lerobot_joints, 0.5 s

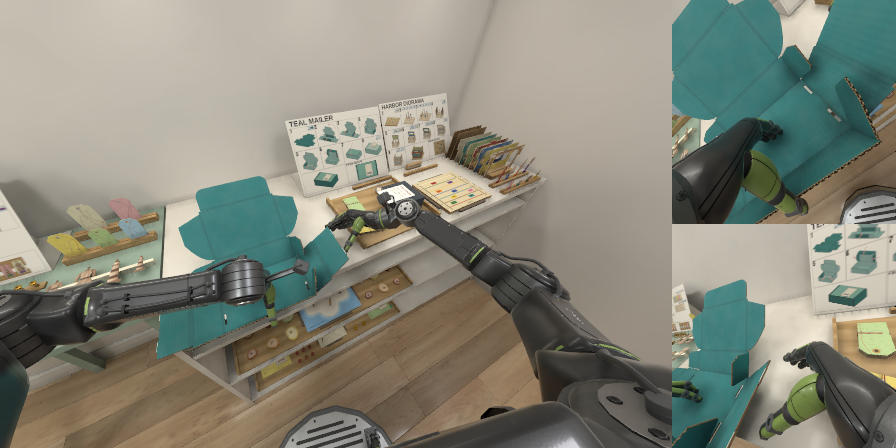R joints 47 40 -50 74 107 -47 8, 563 -127 902, -23 78 -59, 97 25 -3, 96, tips 15 -11 124, 21 101 126, 4 104 125, -12 104 122, -28 103 103. L joints 73 33 -94 120 44 -89 99, 406 83 865, -17 -3 -98, -97 -17 17, 96, tips 15 10 123, 21 -107 123, 3 -106 123, -12 -110 120, -28 -107 100. Torso joints 429. Base. Camera 100 -20 1403, 71 -16 -69, -22 -98 0
{"right_j1.pos": 46.9, "right_j2.pos": 40.2, "right_j3.pos": -50.4, "right_j4.pos": 74.5, "right_j5.pos": 106.9, "right_j6.pos": -46.9, "right_j7.pos": 7.7, "right_grip.pos": 100, "right_thumb_x.pos": 14.7, "right_thumb_y.pos": -10.6, "right_thumb_z.pos": 123.5, "right_index_x.pos": 21.1, "right_index_y.pos": 101.4, "right_index_z.pos": 125.6, "right_middle_x.pos": 4.2, "right_middle_y.pos": 103.8, "right_middle_z.pos": 125.4, "right_ring_x.pos": -12.4, "right_ring_y.pos": 104.4, "right_ring_z.pos": 121.6, "right_little_x.pos": -27.9, "right_little_y.pos": 102.9, "right_little_z.pos": 103.0, "left_j1.pos": 72.8, "left_j2.pos": 33.4, "left_j3.pos": -93.9, "left_j4.pos": 119.5, "left_j5.pos": 44.2, "left_j6.pos": -89.4, "left_j7.pos": 98.6, "left_grip.pos": 100, "left_thumb_x.pos": 15.0, "left_thumb_y.pos": 9.9, "left_thumb_z.pos": 122.8, "left_index_x.pos": 20.9, "left_index_y.pos": -106.7, "left_index_z.pos": 123.1, "left_middle_x.pos": 3.1, "left_middle_y.pos": -106.5, "left_middle_z.pos": 122.9, "left_ring_x.pos": -12.4, "left_ring_y.pos": -109.7, "left_ring_z.pos": 120.1, "left_little_x.pos": -28.4, "left_little_y.pos": -107.2, "left_little_z.pos": 100.2, "t1.pos": 428.8, "forward.pos": 0.0, "left.pos": 0.0, "turn_left.pos": 0.0}

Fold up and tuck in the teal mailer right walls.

{"right_j1.pos": 57.2, "right_j2.pos": 21.8, "right_j3.pos": -55.1, "right_j4.pos": 50.0, "right_j5.pos": 108.2, "right_j6.pos": -56.2, "right_j7.pos": 0.1, "right_grip.pos": 85, "right_thumb_x.pos": 14.8, "right_thumb_y.pos": 3.5, "right_thumb_z.pos": 126.2, "right_index_x.pos": 20.9, "right_index_y.pos": 97.4, "right_index_z.pos": 126.4, "right_middle_x.pos": 4.2, "right_middle_y.pos": 99.8, "right_middle_z.pos": 125.4, "right_ring_x.pos": -12.4, "right_ring_y.pos": 102.7, "right_ring_z.pos": 121.6, "right_little_x.pos": -27.6, "right_little_y.pos": 102.0, "right_little_z.pos": 103.8, "left_j1.pos": 72.3, "left_j2.pos": 33.9, "left_j3.pos": -93.6, "left_j4.pos": 117.7, "left_j5.pos": 46.6, "left_j6.pos": -87.4, "left_j7.pos": 96.5, "left_grip.pos": 60, "left_thumb_x.pos": 15.6, "left_thumb_y.pos": -16.3, "left_thumb_z.pos": 125.6, "left_index_x.pos": 21.0, "left_index_y.pos": -86.2, "left_index_z.pos": 126.4, "left_middle_x.pos": 4.3, "left_middle_y.pos": -90.1, "left_middle_z.pos": 125.1, "left_ring_x.pos": -12.3, "left_ring_y.pos": -96.5, "left_ring_z.pos": 121.5, "left_little_x.pos": -27.9, "left_little_y.pos": -96.8, "left_little_z.pos": 105.8, "t1.pos": 428.4, "forward.pos": -0.1, "left.pos": 0.1, "turn_left.pos": 0.0}
